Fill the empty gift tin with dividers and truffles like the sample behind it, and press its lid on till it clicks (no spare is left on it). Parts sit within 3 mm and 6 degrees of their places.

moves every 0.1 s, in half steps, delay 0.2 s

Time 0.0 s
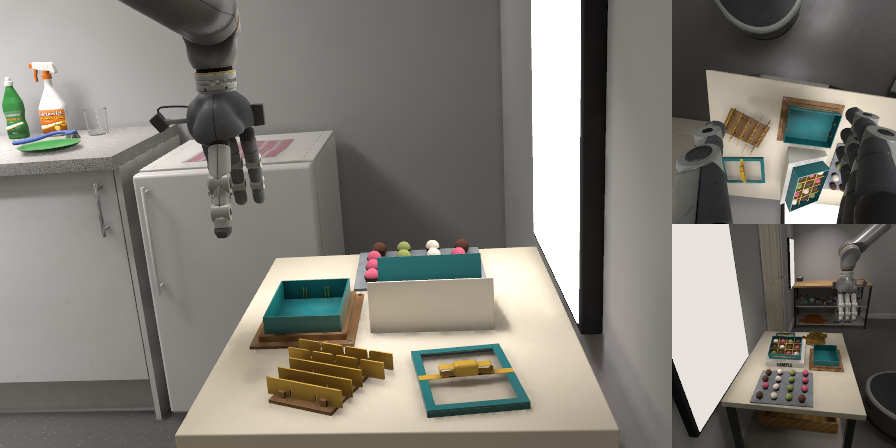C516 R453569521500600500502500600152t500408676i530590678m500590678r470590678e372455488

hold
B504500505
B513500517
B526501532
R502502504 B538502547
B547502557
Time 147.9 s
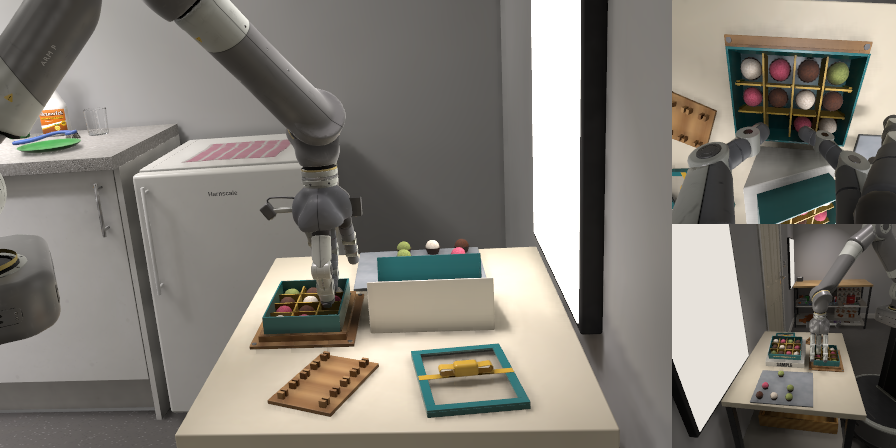C516 R486612540500600495511505599039t500468676i530624657m500530678r470624657e422476510

R531442523503478499500
R550452541504470500500
R566466553505464498500
R575484561505460498500
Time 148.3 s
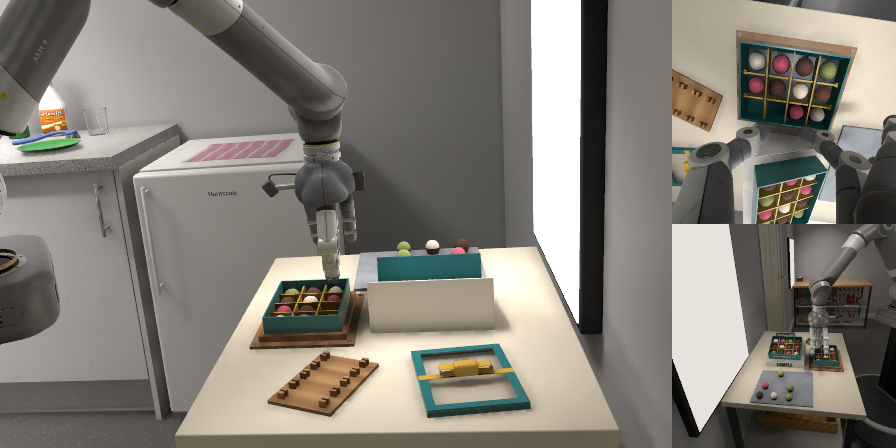C516 R489603542501600496503504600040t500468676i530624657m500531678r470624657e419473508

R580494566505456498500
R582500566507454499500
R582502566507454499500
R577504562507458499500
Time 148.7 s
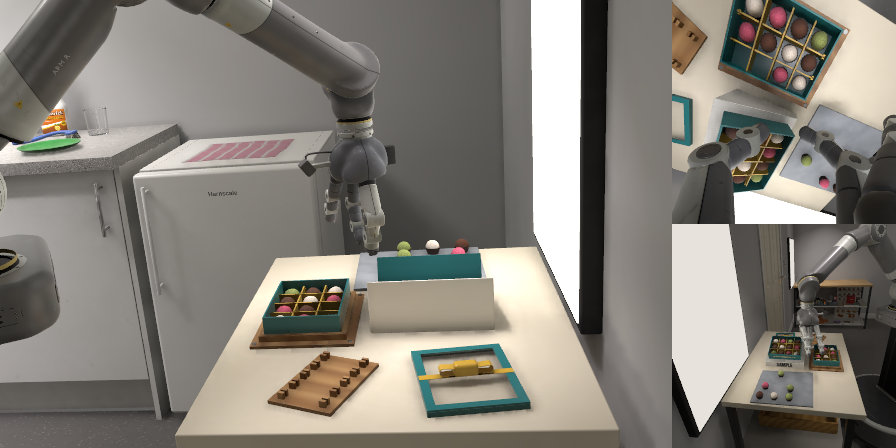C516 R506596556502600500470500595040t500468676i530624657m500531678r470624657e429482511

R573506560508460497500
R566516553506464496500
R559530545505466498500
R549544538504470500500
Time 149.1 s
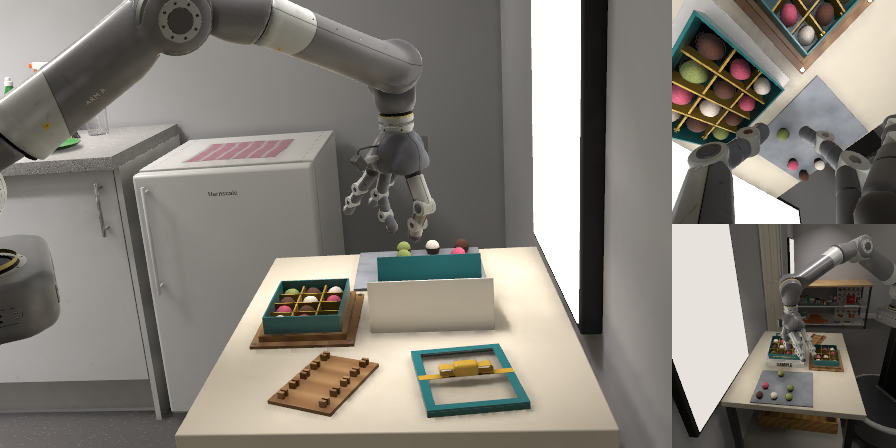C516 R523597571500600506440495580040t500468676i530624657m500531678r470624657e442499517

R535558525504474500500
R519556516504480500500
R508540506503488499500
R502522501
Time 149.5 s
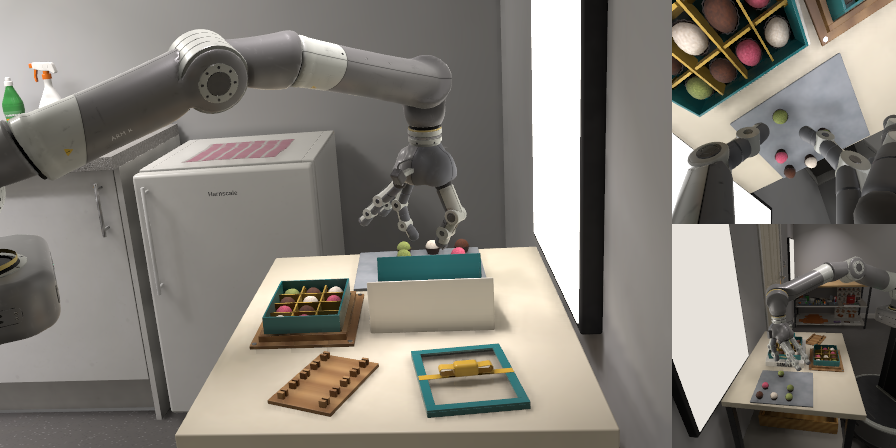C516 R533606579498600509423492563040t500468676i530624657m500531678r470624657e450521524

R500508500
R500502500501500498500
hold
hold
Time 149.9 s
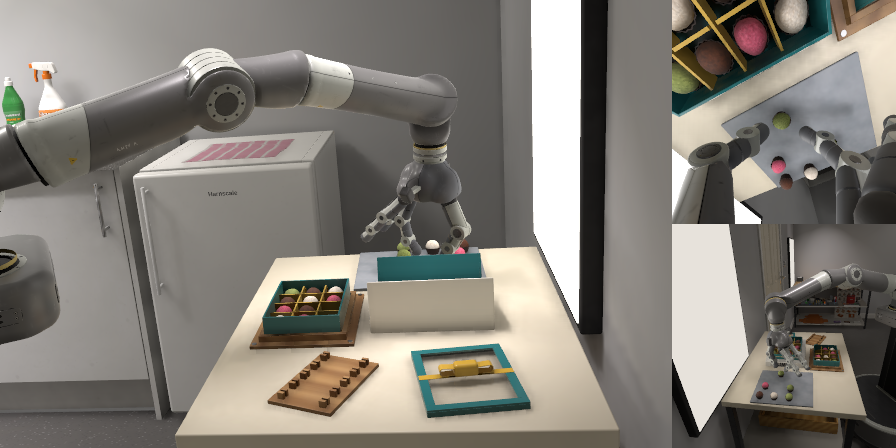C516 R534613580497599510419492559040t500468676i530624657m500531678r470624657e452526525

hold
R501512498t500504499m500497500
R501526498t500506500m500495500
R500532500
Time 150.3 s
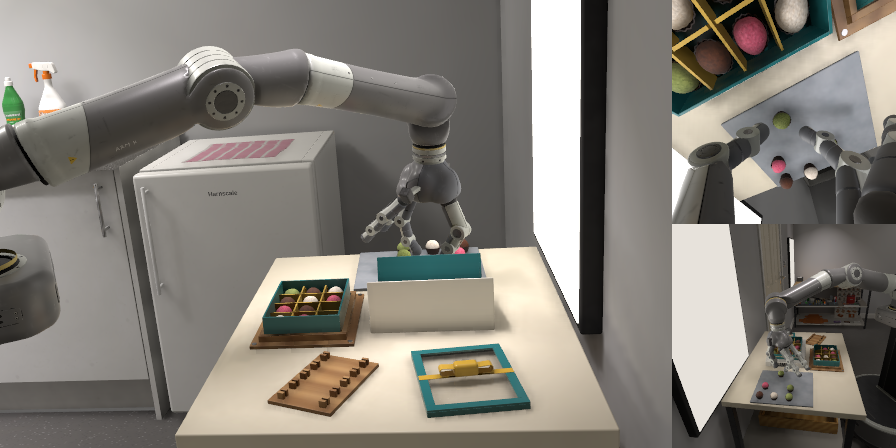C516 R534613580498599510419492559040t500468676i530624657m500531678r470624657e452525524

R500528500t500505500m500495500
R502516501t500506500m500495500
R500506500t500506500m500495500
Rt500505500m500495500
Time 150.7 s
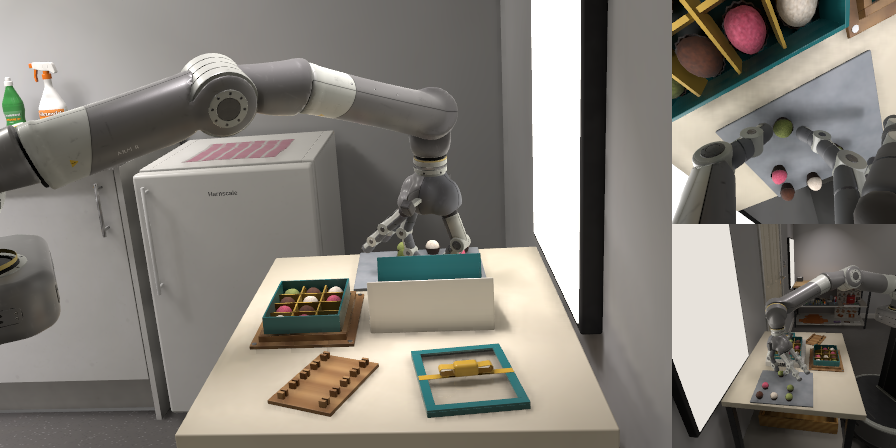C516 R534618580498599510419492559030t500473676i530624657m500527678r470624657e452528525

Rt500502499m500497499
Rt500503498i500495505m500495498r500495504
R500500500i500493506r500493506
R500488500t500505498i500493506m500493498r500492506
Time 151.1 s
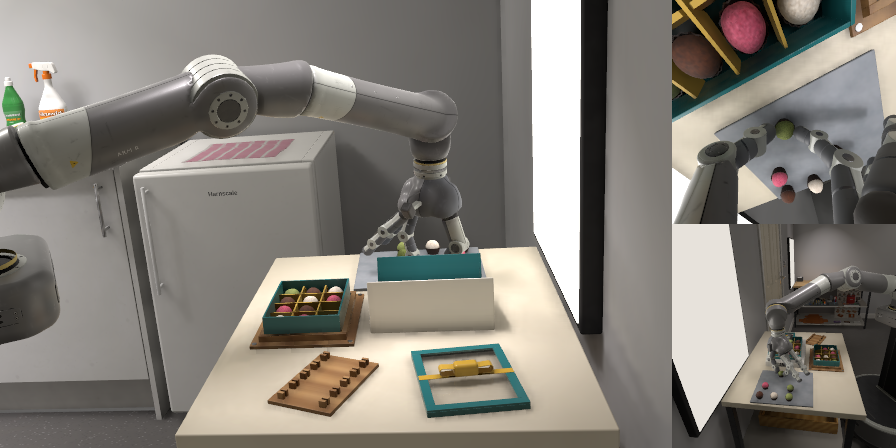C516 R534619580498599510419492559023t500477676i530624657m500523679r470624657e452528525

R500474500500502500500t500505499i500494505r500492506
R500454500500506500500i500494505r500492506
R500436500500512500500
R494424495500518500500i500499501r500495503
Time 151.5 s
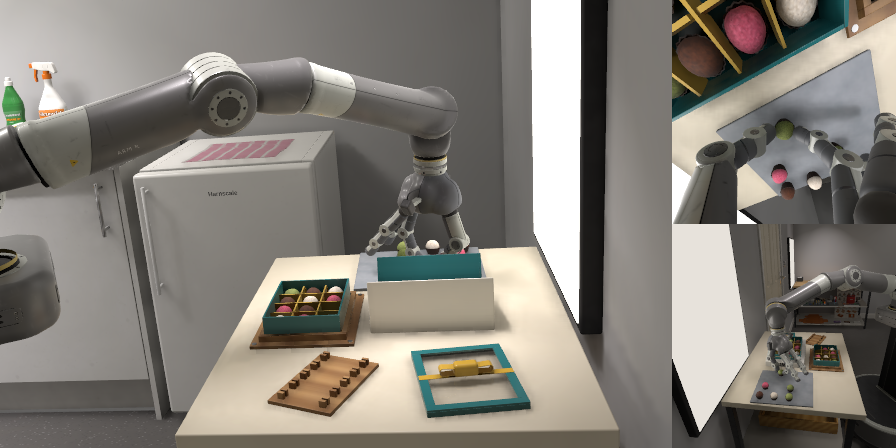C516 R534617580498599510420492559022t500477676i530617663m500523678r470616664e452527525

R484420486500524500500
R470430470500528500500
R453448458500530500500
R438470447499532502500
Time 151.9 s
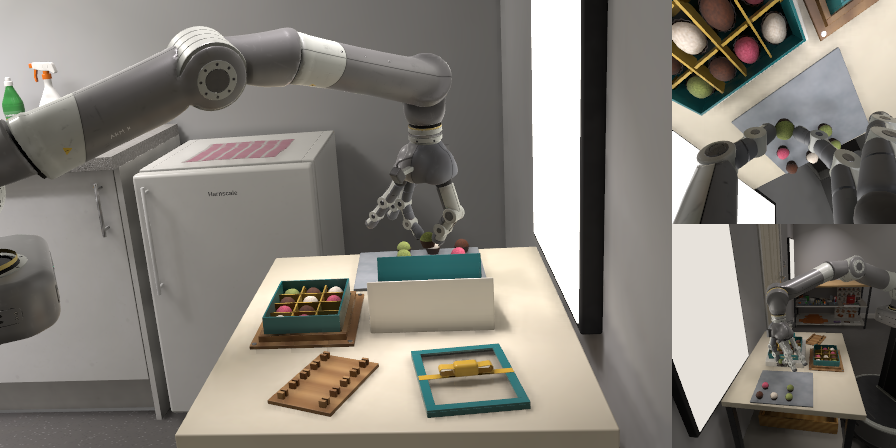C516 R533603579499599510426492567022t500477676i530614666m500523678r470609669e449515522

R431484439499534502500
R428494436499534502500
R426498435501536503500
R424500436501536503500
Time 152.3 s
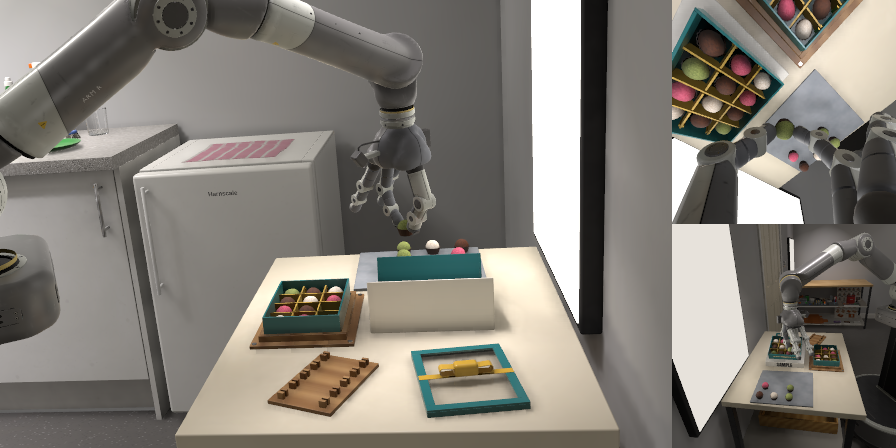C516 R520593567503599510448493585022t500477676i530615666m500523678r470608669e438492512

R424502436499536502500
R426504437499534502500
R426506437499532502500
R433520440499532502500
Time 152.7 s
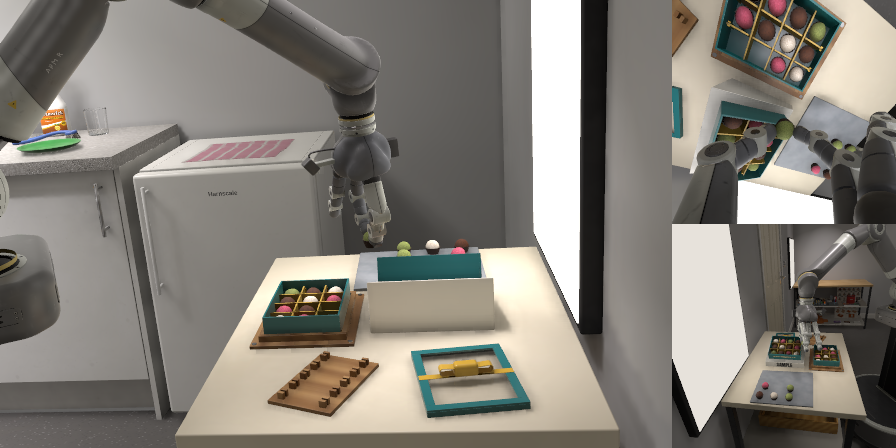C516 R504593553506599510474492596022t500477676i530615666m500523678r470608669e425476504

R443538452499530502500
R460556466499524502500
R476566480499520502500
R489564490499514502500
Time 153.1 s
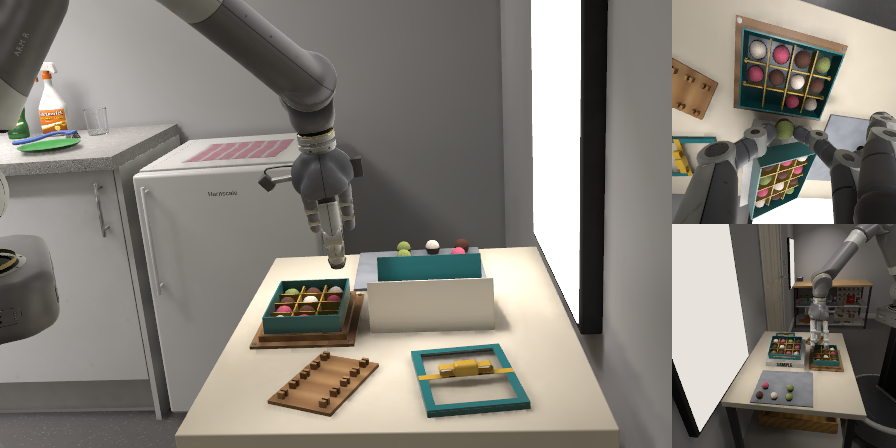C516 R489598540508599508499492600022t500477676i530615666m500523678r470608669e414468501

R496552498499508502500
R498534499
R500520500
hold
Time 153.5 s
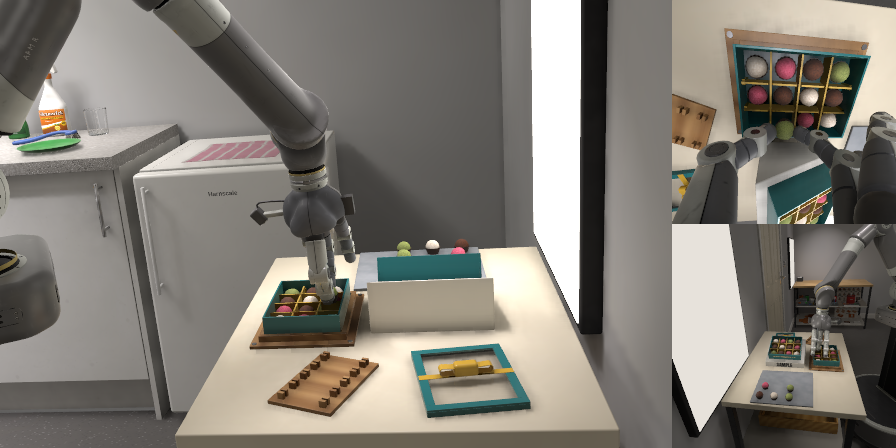C516 R486610537507599507510492599022t500477676i530615666m500523678r470608669e419472502

hold
hold
R500500500
hold
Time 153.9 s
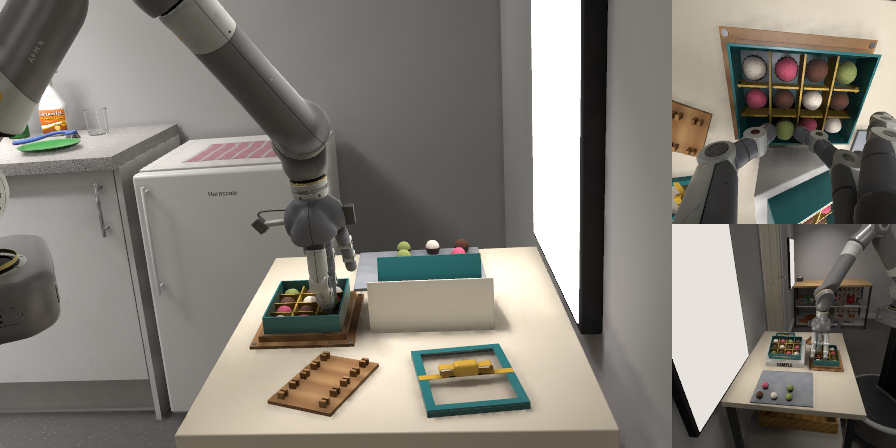C516 R486614537507599507510492599022t500477676i530615666m500523678r470608669e420473503

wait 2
R500498496t500502499m500497499
R499496493t500501500m500499500
R498498495t500499500m500501500
R499500497t500498500m500502500
hold
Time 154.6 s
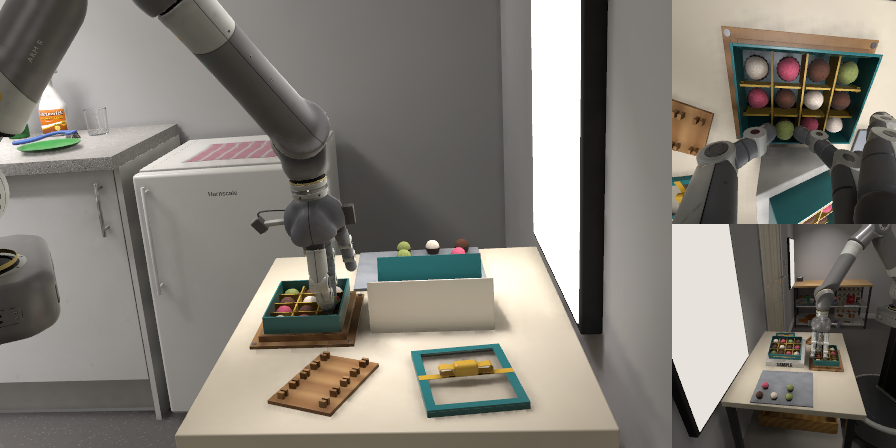C516 R486614536507599507510492599022t500477676i530615666m500523678r470608669e420473502

Rt500497500i500503497m500501500r500505497
Ri500507495m500499500r500511493
Ri500505496m500499500r500512492
R502498501t500496500i500509492m500503500r500509493
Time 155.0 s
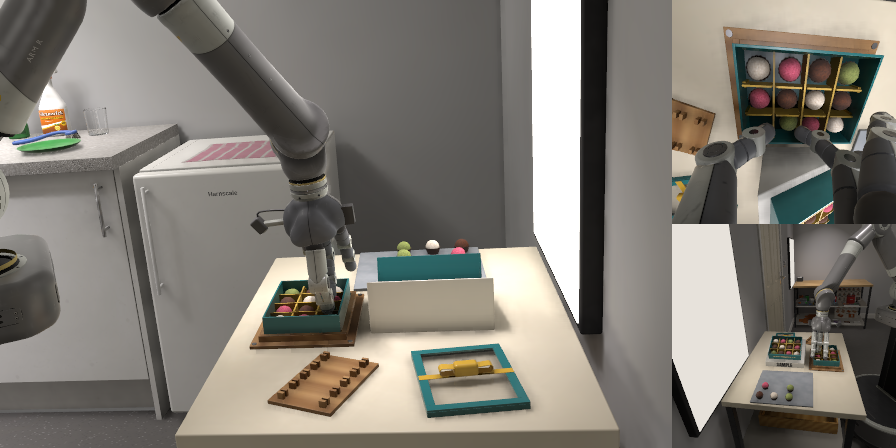C516 R486614536507599507510492599026t500476676i530615666m500525678r470608669e420473502

R504488506500504500500t500493500i500505496m500506500r500505495
R510476516499510502500i500505496m500506500r500503497
R522470534502520505500i500505496r500505496
R535470554503530508500i500504496r500503497
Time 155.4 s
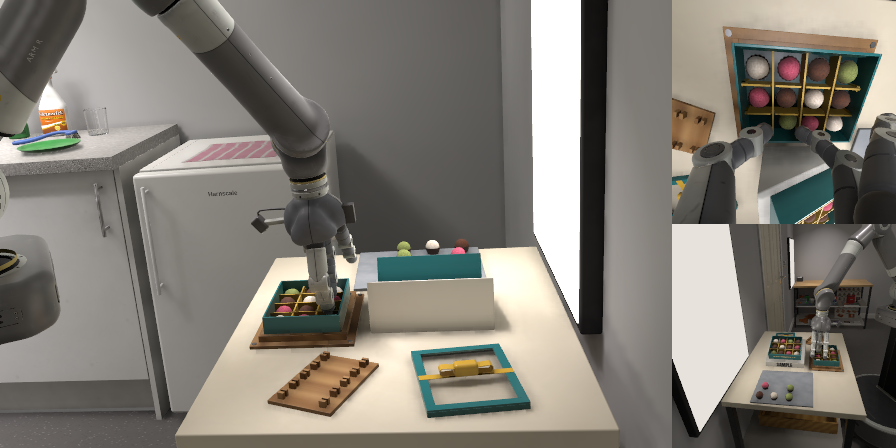C516 R486613536507599507511492599032t500471676i530619662m500527678r470621661e420472503

R542480566504540511500r500505496
R546488572503548512500i500502498r500502498
R547496570505552513500i500504496
R547500566508552510500
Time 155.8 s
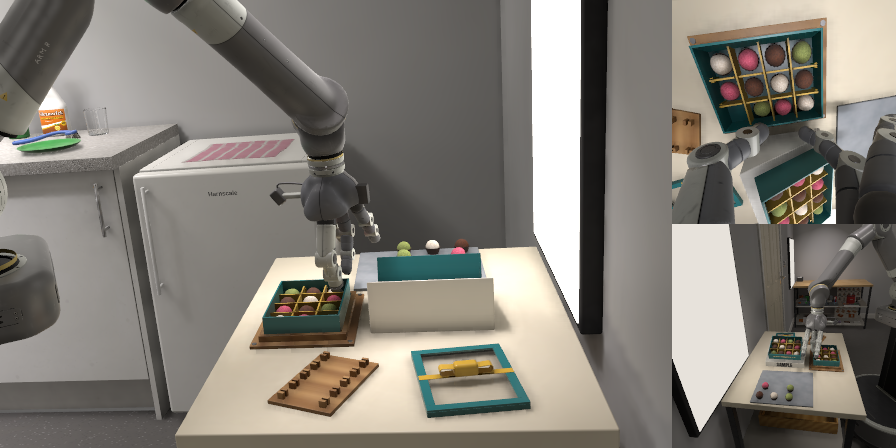C516 R493607547503600508534492594040t500467676i530622660m500530678r470623658e422475508

R544500562509552509500
R543500560511552510500
R542500557512550508500i500505496
R543500551513550506500
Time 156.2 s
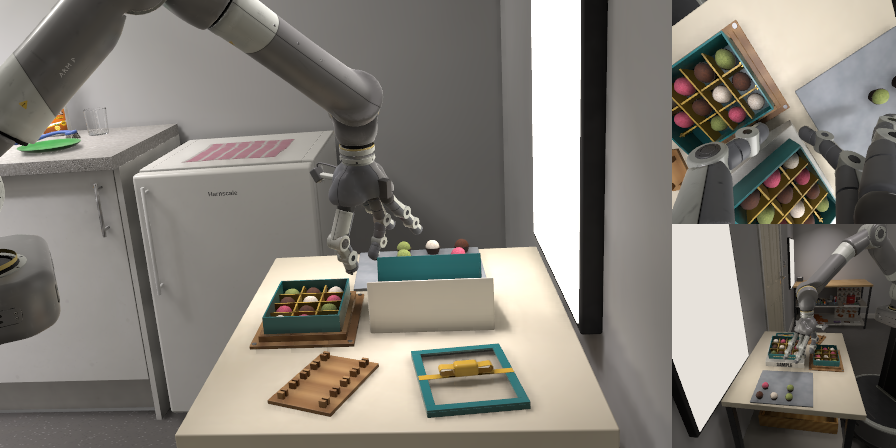C516 R503606562498599512569493572040t500467676i530622660m500530678r470625657e430484517

R542500552514552504500i500503497
R543500551514552504500
R544500549514550502500i500499500
R544500549515550500500
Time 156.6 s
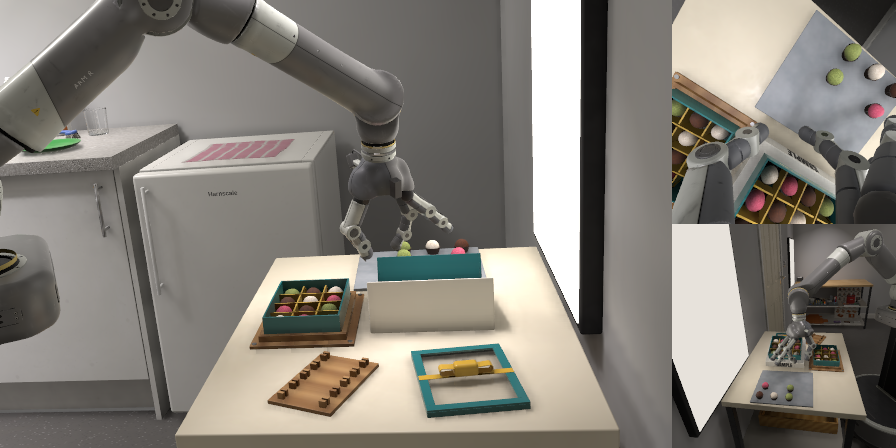C516 R512606575498598522592493538040t500467676i530625656m500530678r470625657e435492522

R546500548516552499500
R546500548514552498500i500501500
R549500547515552496500i500500501
R551500548515552496500i500500501
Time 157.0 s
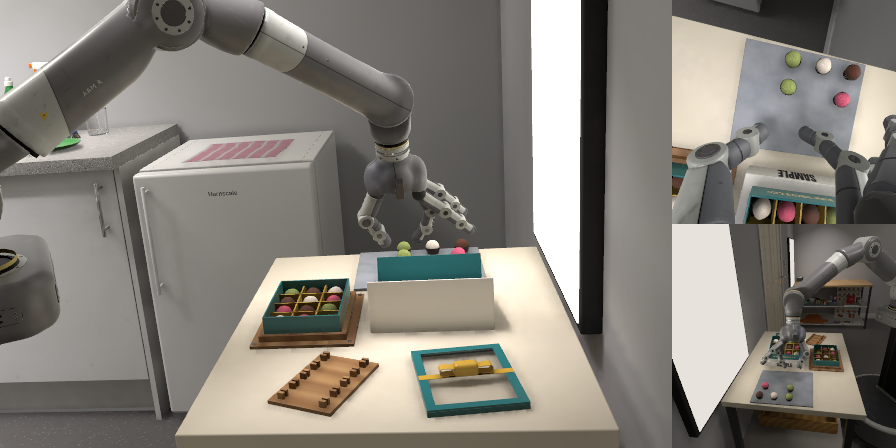C516 R522606587507595531600493498040t500467676i530624657m500530678r470625657e437498527

R557500548514552493500
R559502554513552491500
R560506556511552490500i500501499
R563510555510550489500
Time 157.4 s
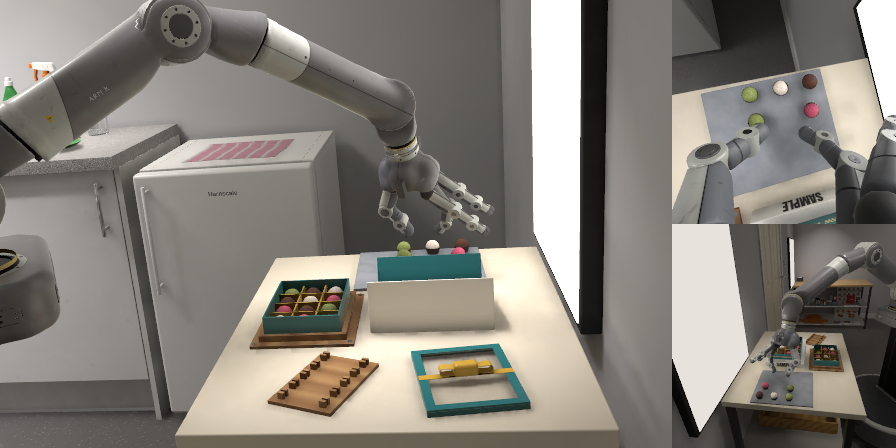C516 R534606598522591535591494458040t500467676i530624658m500530678r470625657e437504535

R558518551510544489500
R547526542507534490500
R530524525503522493500
R516518512503512495500
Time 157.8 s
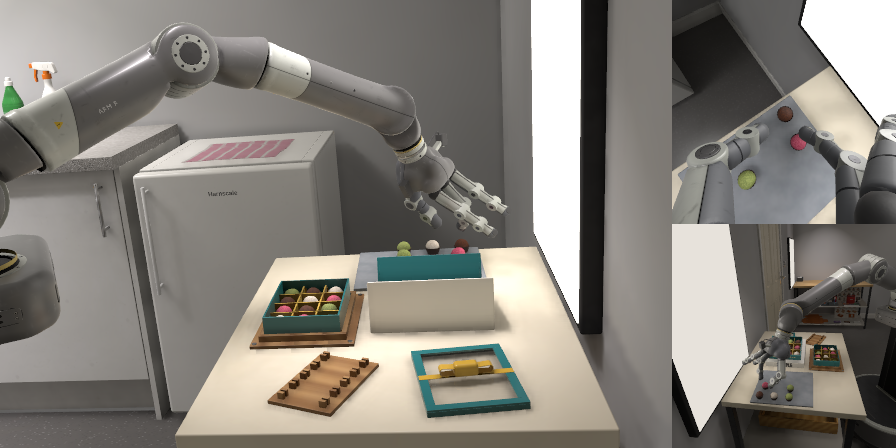C516 R548609610539587530568494427040t500467676i530623658m500530678r470625657e436517548

R507508503
R503504499
hold
hold
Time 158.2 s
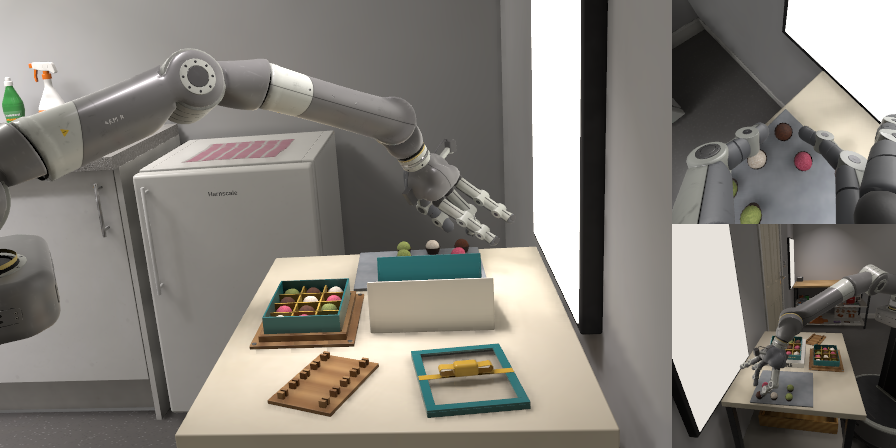C516 R552613614545585527560494420040t500467676i530623658m500530678r470625657e436526552

hold
R503512499t500505500m500496500
R504526500t500506500m500495500
R504532500m500495500
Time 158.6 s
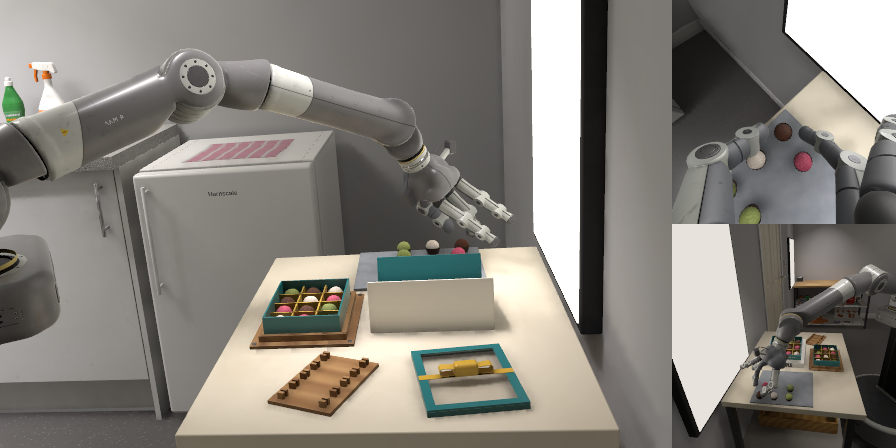C516 R552613614546585527560494420040t500467676i530623658m500530678r470625657e436526552

R502526501t500506500m500495500
R500516500t500506500m500495500
Rt500506500m500495500
R500500500t500506500m500495500
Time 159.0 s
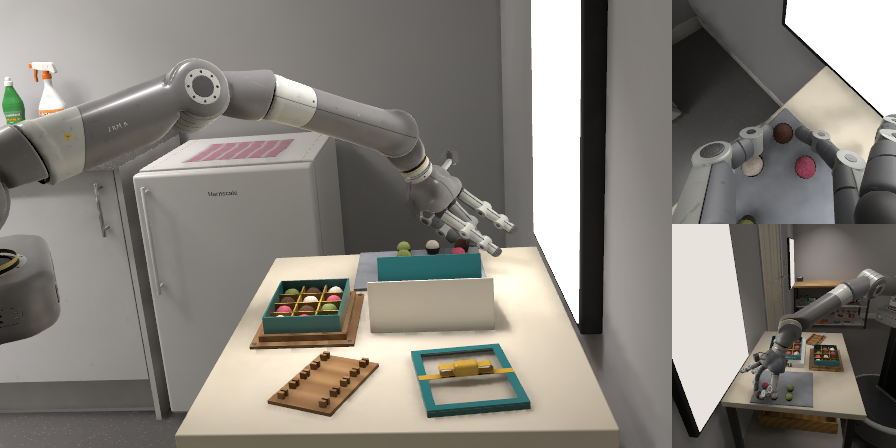C516 R553619614546585527560494420029t500473676i530623658m500525678r470625657e438530552

Rt500502499i500501499m500497499
Rt500503498i500498502m500494497r500494505
R500498500i500496504r500493506
R500488500t500505498i500495504m500493498r500493506
R500474500i500495504r500492506
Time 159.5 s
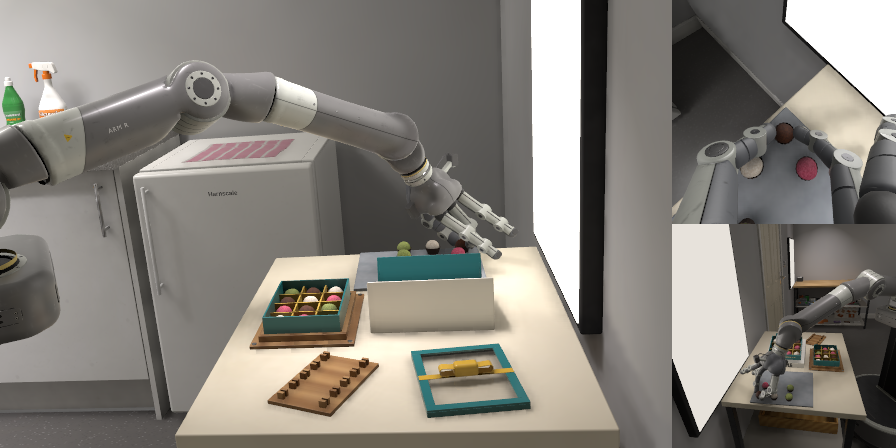C516 R553620614546585527560494420022t500477676i530623659m500522679r470624657e438531552

R500452500t500505499i500496503r500493505
R500434500i500495504r500494504
R501418498498498499500r500495503
R497410497498496499500
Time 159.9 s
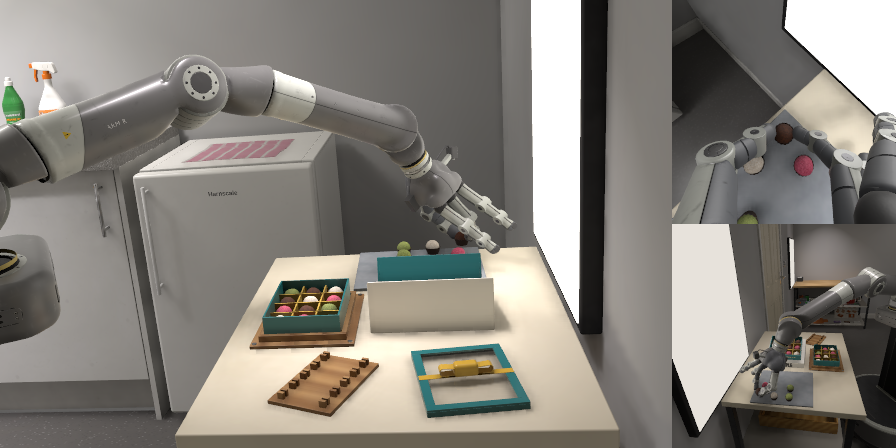C516 R553614614546585528560494420021t500477676i530617664m500522678r470614666e437527552

R489412486500496500500i500499500r500497502
R477422469500496500500
R464442450500494500500
R450464437i500496502
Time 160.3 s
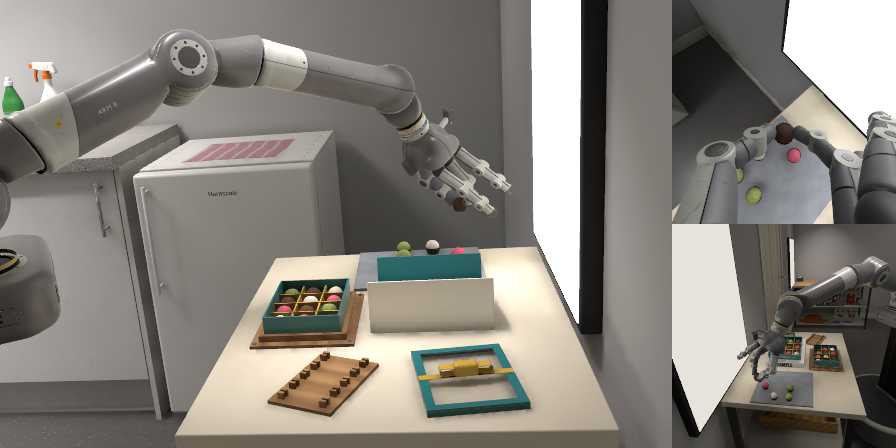C516 R552595613546584528561493421021t500477676i530613667m500522678r470609669e434516550

R441484427499496502500
R438494425499494502500
R438498420499494502500
R438500420499494502500
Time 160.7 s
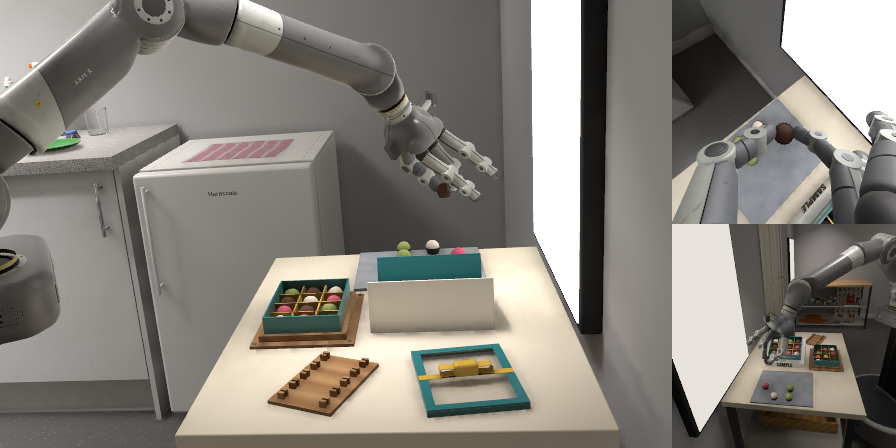C516 R542586599545584530564493424021t500477676i530610668m500522678r470608669e425494542

R438500420499494502500
R438502420499494502500
R438500420499494502500
R439500421498494504500
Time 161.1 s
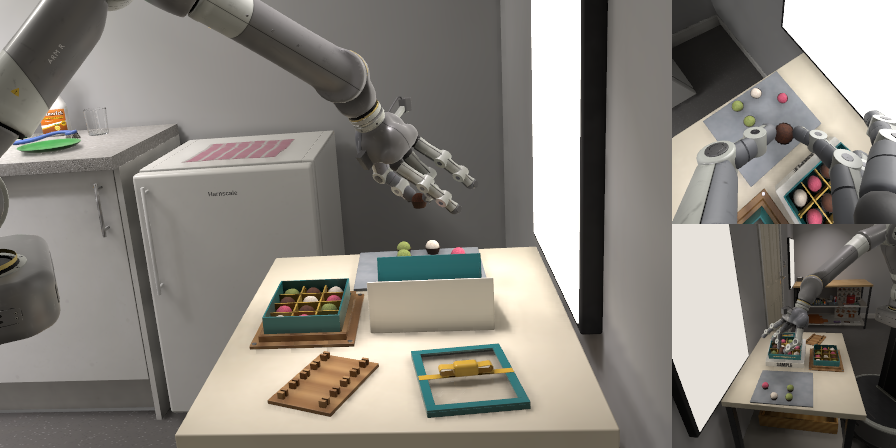C516 R529586584544584532567493426021t500477676i530609669m500522678r470608669e417478528

R439500421500494504500
R439502421501494503500
R439500421
R438500420499496502500
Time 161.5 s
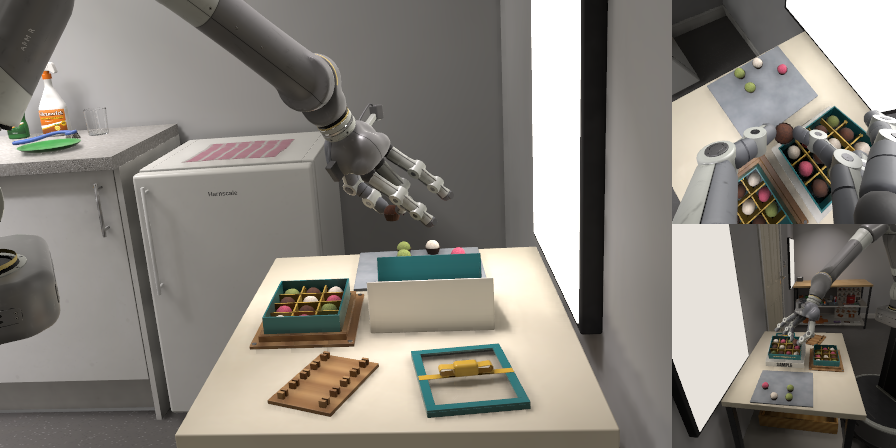C516 R513586564542584534571493430021t500477676i530609669m500522678r470608669e410468513

R438502420499494502500
R439504421499494502500
R440508424501494503500
R441516427501494503500
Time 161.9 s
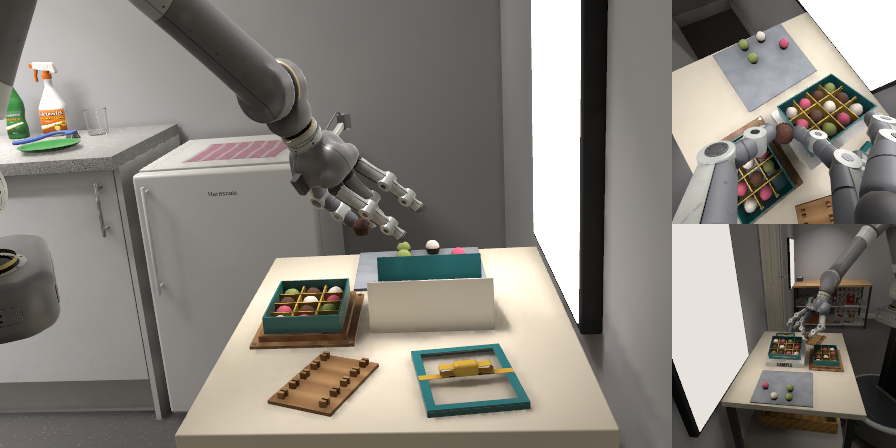C516 R501586549541584535573493432021t500477676i530609669m500522678r470608669e401462500

R452536436
R465558453499496502500
R481576474
R491580487500496500500e567528474
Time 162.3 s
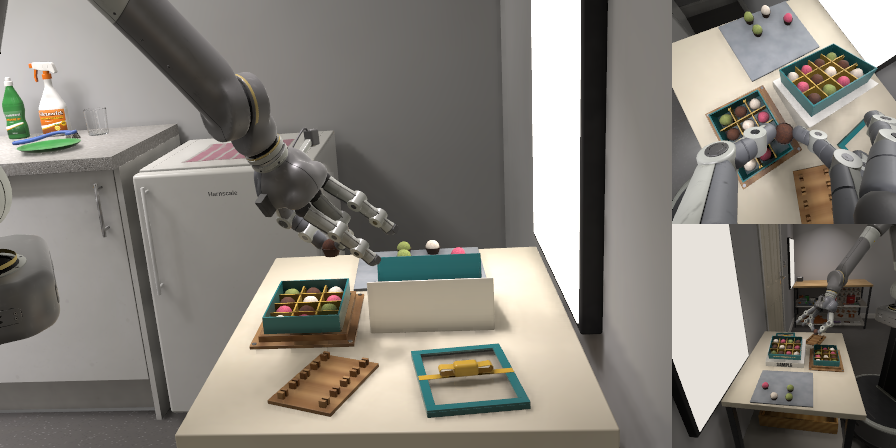C516 R487590530539584537576493435021t500477676i530609669m500522678r470608669e394459492

R495570496
R498556499
R500536500
R500518500
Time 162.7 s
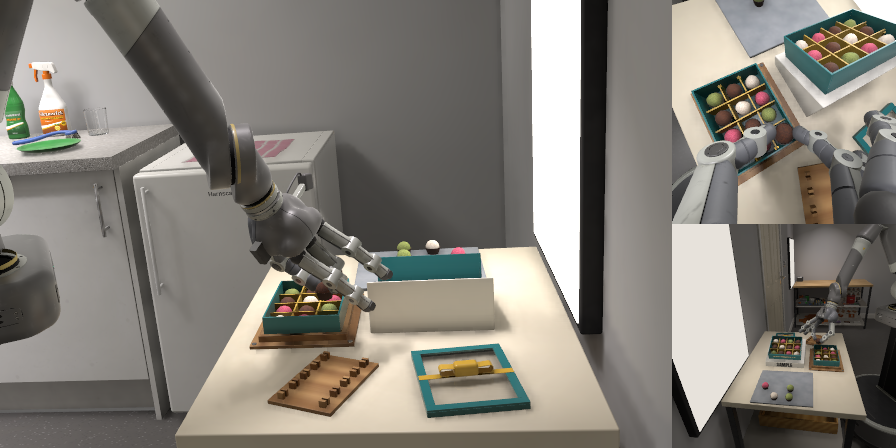C516 R484605527538584538578494437021t500477676i530609669m500522678r470608669e407464486

R500506500
hold
hold
hold
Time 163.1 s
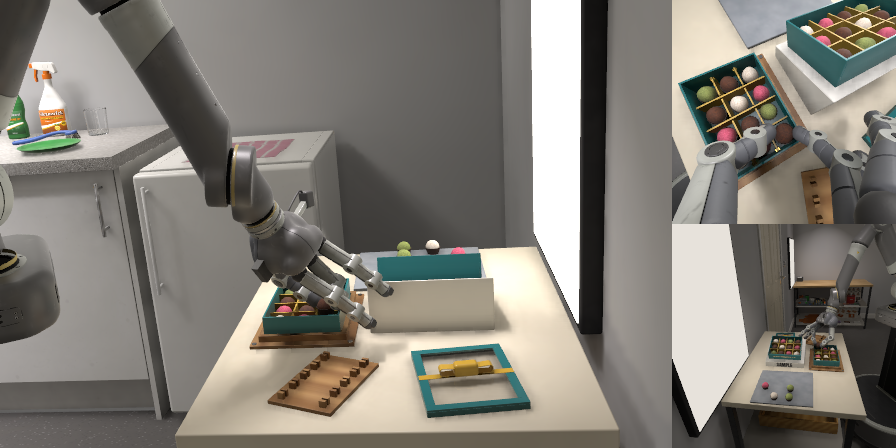C516 R484612527538584538578493438021t500477676i530609669m500522678r470608669e412467485

hold
R497498503t500502499m500497499
R493498506t500501500m500499500
Rt500498500m500502500
R499500502t500497500m500503500
hold
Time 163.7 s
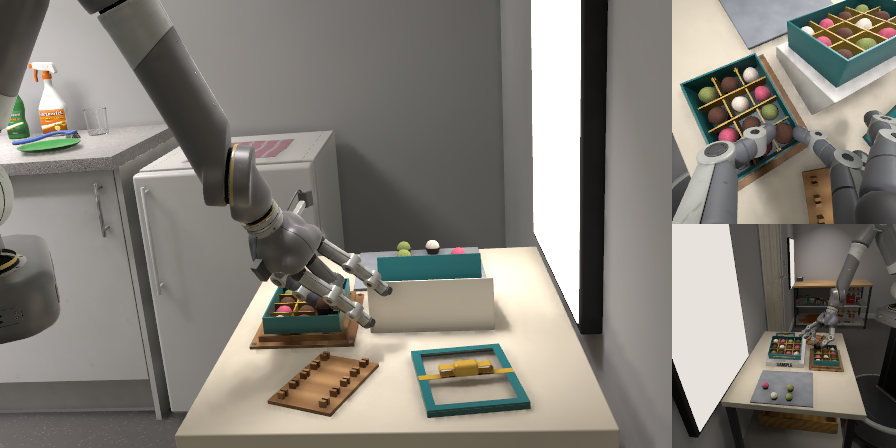C516 R483612527538584538578493437022t500477676i530609669m500522678r470608669e412467485

Ri500506496m500501500r500506496
Ri500510493r500511492
Rt500499500i500511492r500513491
R499498502499500502500t500496500i500509493m500503500r500510492
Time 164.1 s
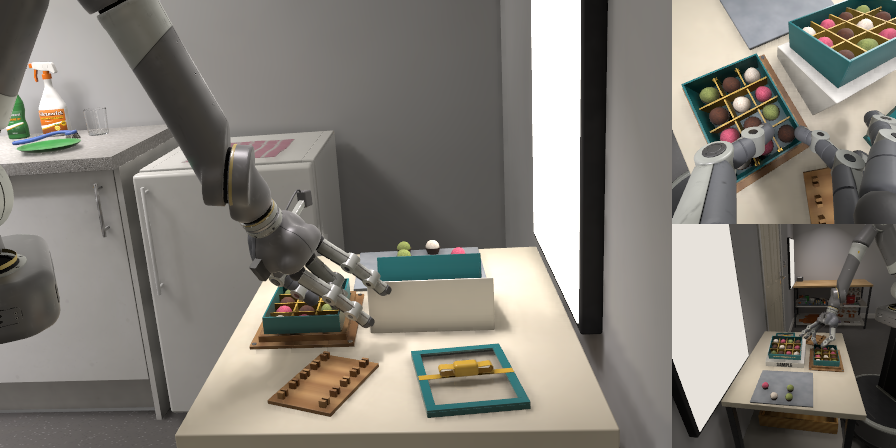C516 R483612527538584538578493438027t500474676i530609668m500525678r470609669e412467486

R498494508498504504500t500493500i500507495m500506500r500506495
R500490513496508505500i500505496r500503497
R501490516495512506500r500502498
R502494514494514508500r500502499
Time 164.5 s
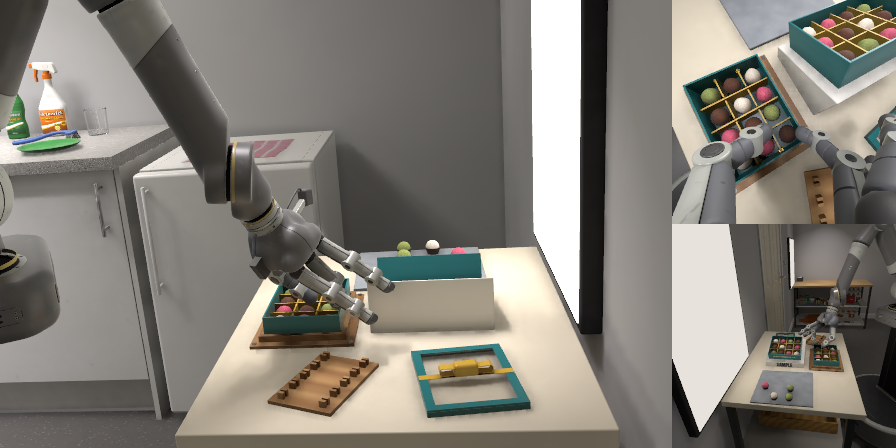C516 R483611528537585538578494437030t500472676i530621660m500526678r470621660e411466486

R501496512494512508500i500503497
R500496513494512508500i500503497
R502494514496514509500
R500498513496516509500
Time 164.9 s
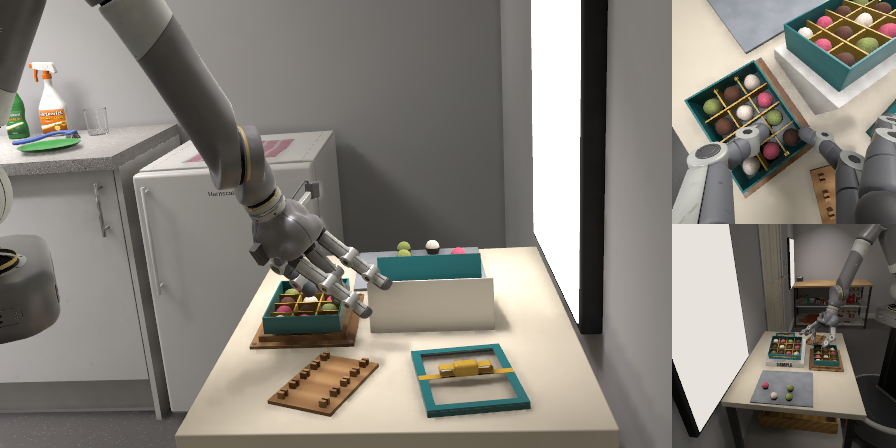C516 R483610531535589530571495430040t500467676i530621660m500530678r470625657e409465492

R500500509494516508500i500503497
R502500510494514508500e490504550
R501500512495514511500i500503497e492506545
R502500510495516511500i500503497e492506545
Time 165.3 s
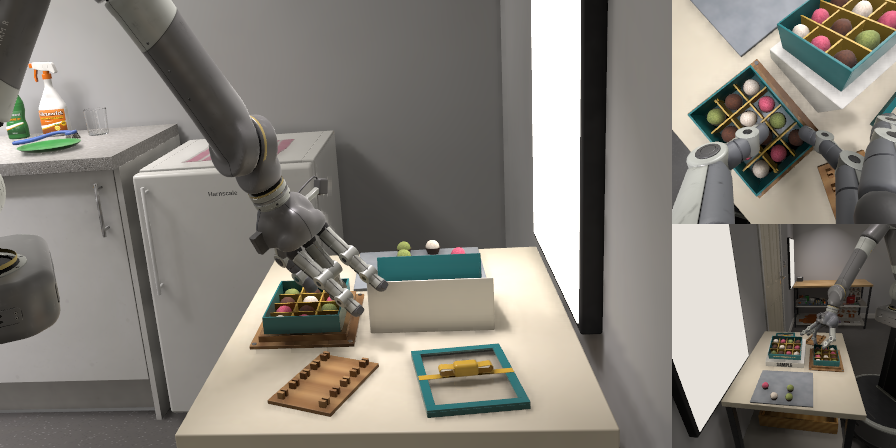C516 R483609533533591524564497424040t500467676i530620661m500531678r470625657e406464506

R502500514494520513500i500503497e494508550
R503500521493528519500i500506494e499516559
R504500524494534523500
R505500527494538528500
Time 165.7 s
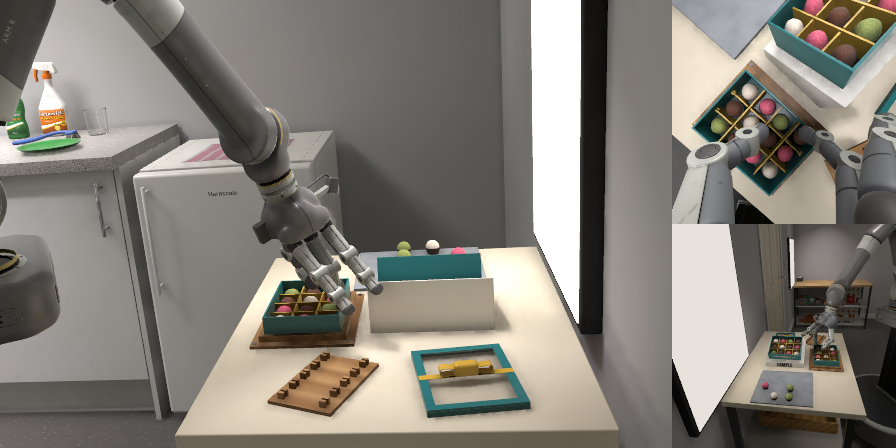C516 R484609536527595516553500415040t500467676i530618663m500531678r470625657e404466516

R506500529496540529500
R507508528497536525500
R504514524499528522500
R501514516500516513500
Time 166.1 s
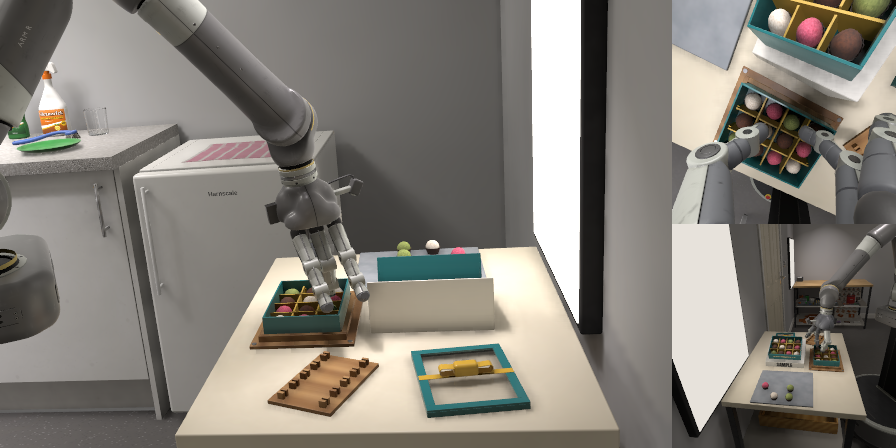C516 R484609542510599507526504404040t500467676i530619662m500531678r470625657e406472530

R500512509499508506500
hold
R501502503
hold
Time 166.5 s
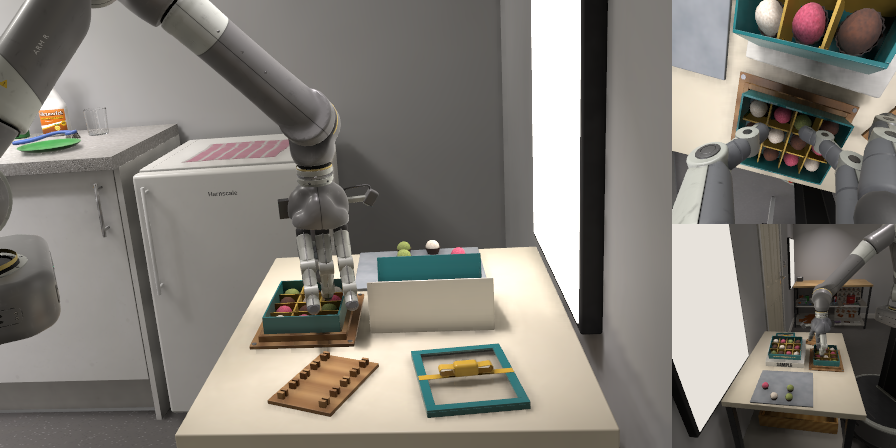C516 R485611546500600505512505401040t500467676i530619662m500531678r470625657e410478536

hold
R500504500
R500508500
R501508498
R501506498
